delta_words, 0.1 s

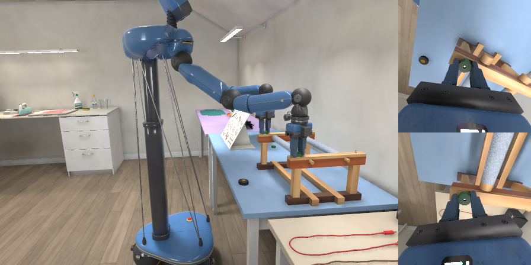R 389 327 984, 0 100 1, 92 0 40, 29. L 355 326 1383, 0 100 1, 93 0 36, 29. Base. Camera 1371, -1 23 97, 100 3 0

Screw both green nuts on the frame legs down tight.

R right 0 cw 27 close 5 L away 1 cw 26 close 5 B500500500
